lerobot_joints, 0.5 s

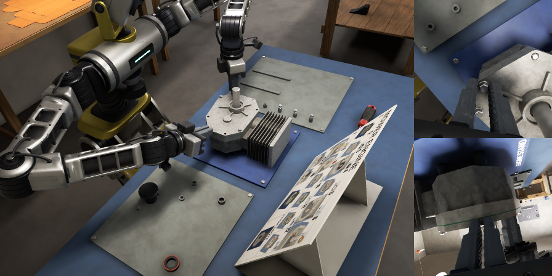R joints 94 71 -107 126 -36 25 112, 378 -89 934, 18 91 -37, -98 20 0, 5. L joints 120 35 -106 115 -67 82 117, 367 104 949, 0 0 -100, 67 -74 0, 16. Torso joints 314. Base. Camera 770 -687 1577, -40 61 -68, 87 49 -7
{"right_j1.pos": 94.0, "right_j2.pos": 71.5, "right_j3.pos": -106.6, "right_j4.pos": 126.2, "right_j5.pos": -35.7, "right_j6.pos": 25.0, "right_j7.pos": 112.2, "right_grip.pos": 5, "left_j1.pos": 119.8, "left_j2.pos": 34.6, "left_j3.pos": -106.1, "left_j4.pos": 114.6, "left_j5.pos": -67.1, "left_j6.pos": 82.0, "left_j7.pos": 117.0, "left_grip.pos": 14, "t1.pos": 314.5, "forward.pos": 0.0, "left.pos": 0.0, "turn_left.pos": 0.0}

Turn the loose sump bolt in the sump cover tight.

{"right_j1.pos": 94.0, "right_j2.pos": 70.9, "right_j3.pos": -106.8, "right_j4.pos": 126.2, "right_j5.pos": -35.8, "right_j6.pos": 24.7, "right_j7.pos": 112.4, "right_grip.pos": 7, "left_j1.pos": 121.3, "left_j2.pos": 34.2, "left_j3.pos": -107.7, "left_j4.pos": 114.5, "left_j5.pos": -66.2, "left_j6.pos": 81.0, "left_j7.pos": 134.3, "left_grip.pos": 14, "t1.pos": 314.4, "forward.pos": 0.2, "left.pos": 0.0, "turn_left.pos": 0.0}
